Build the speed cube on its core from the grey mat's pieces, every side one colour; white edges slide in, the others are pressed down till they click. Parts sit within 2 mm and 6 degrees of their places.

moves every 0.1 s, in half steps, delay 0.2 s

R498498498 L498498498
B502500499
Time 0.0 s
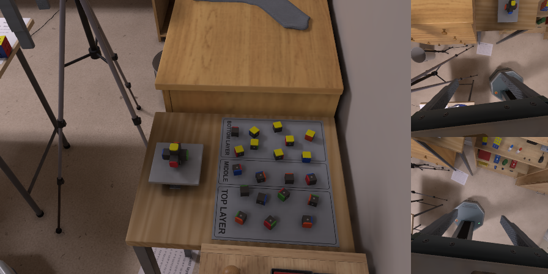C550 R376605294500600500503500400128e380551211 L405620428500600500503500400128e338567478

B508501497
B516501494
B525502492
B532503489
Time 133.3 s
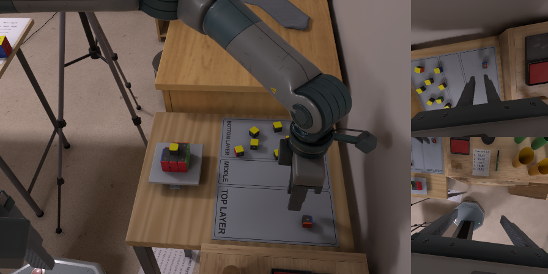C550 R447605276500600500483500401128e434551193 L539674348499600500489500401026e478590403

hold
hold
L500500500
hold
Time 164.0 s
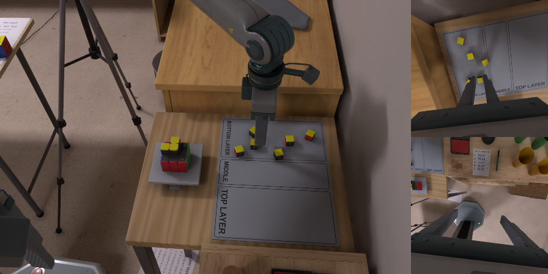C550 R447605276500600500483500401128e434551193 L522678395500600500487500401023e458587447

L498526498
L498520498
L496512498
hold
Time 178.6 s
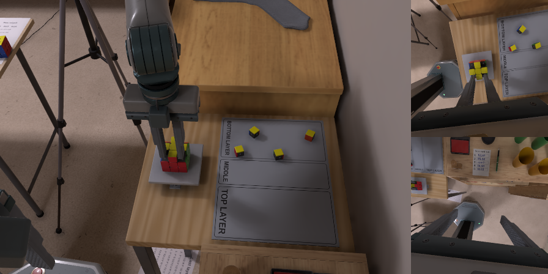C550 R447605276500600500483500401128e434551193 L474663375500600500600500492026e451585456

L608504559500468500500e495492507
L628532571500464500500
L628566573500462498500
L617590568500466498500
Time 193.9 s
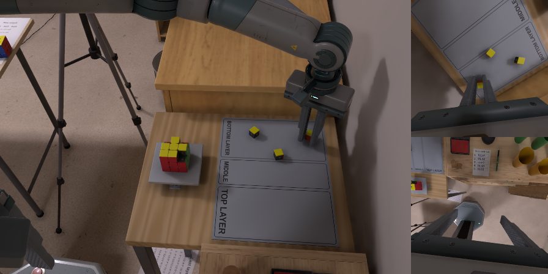C550 R447605276500600500483500401128e434551193 L550683397500600500415500552017e470597423

hold
L496498500
L496496498500500500500
hold
hold
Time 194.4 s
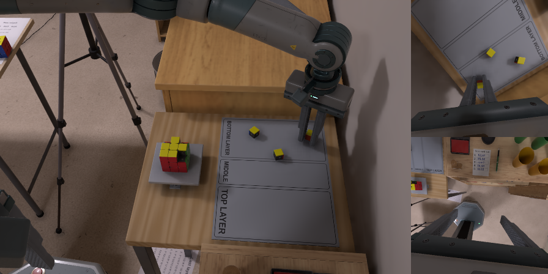C550 R447605276500600500483500401128e434551193 L550683397500600500415500552017e470597423

hold
hold
L490494499500510500500
L478488499500522500500
L457478497500546500500
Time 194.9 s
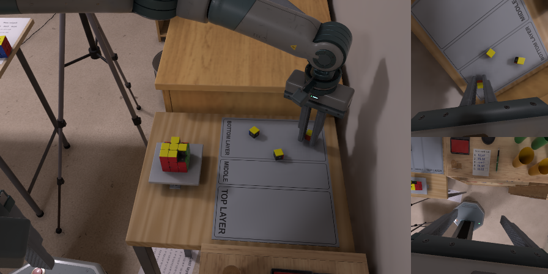C550 R447605276500600500483500401128e434551193 L550683397500600500415500553017e470597424

L437468496500568500500
L414462492500590500500
L400458492500606500500
L390456491500616502500e456470582
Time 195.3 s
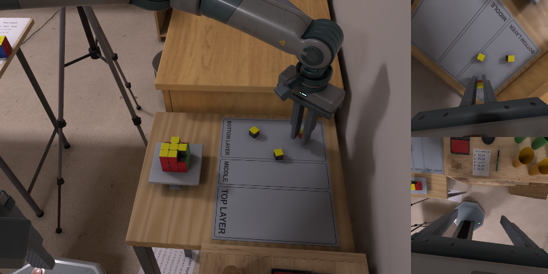C550 R447605276500600500483500401128e434551193 L542680396501600500436500577017e466595433

L388456489500620502500e459468574
L386456490498622502500e460468567
L386456490498624502500
L386456490500624502500
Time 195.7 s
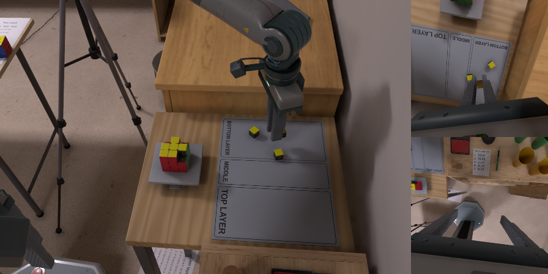C550 R447605276500600500483500401128e434551193 L528674395501600501485500599017e460591444

L386454490500624502500
L388456489500624502500
L388456489500624502500
L388456489500624502500
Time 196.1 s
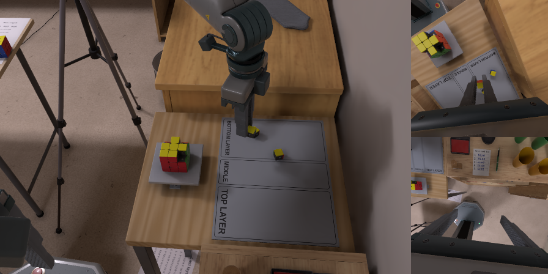C550 R447605276500600500483500401128e434551193 L510667394501600500550499587017e453587454

L388456489500622502500e466472536
L394458491500614502500
L406462491500602502500
L427470493500580502500
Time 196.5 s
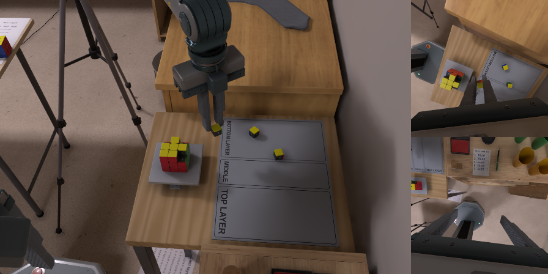C550 R447605276500600500483500401128e434551193 L493661392501600500593499537017e446583461

L449482494500556502500
L469506498500532502500
L484530498
L492544499
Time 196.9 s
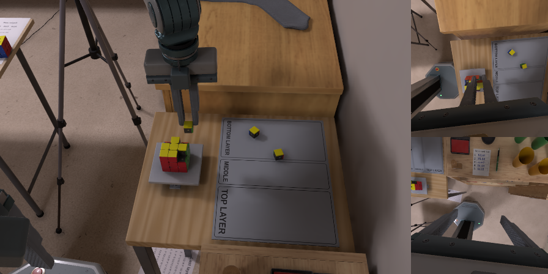C550 R447605276500600500483500401128e434551193 L482657391500600500600500496017e442580465

L496544498
L498532498
hold
hold
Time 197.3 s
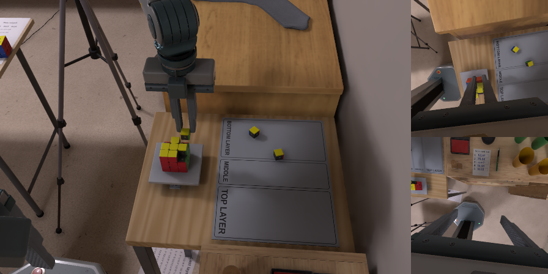C550 R447605276500600500483500401128e434551193 L481663391500600500600500491017e442582465

hold
hold
L496504498
L496510497
L493512495
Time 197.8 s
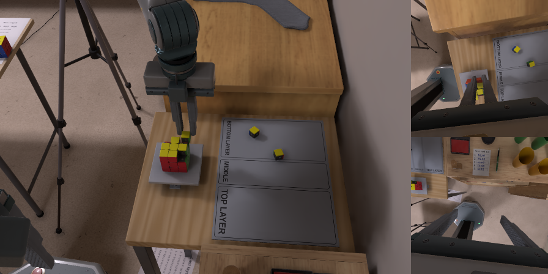C550 R447605276500600500483500401128e434551193 L481665391500600500600500491017e442583465

L491510495
L491506495
hold
L496500497
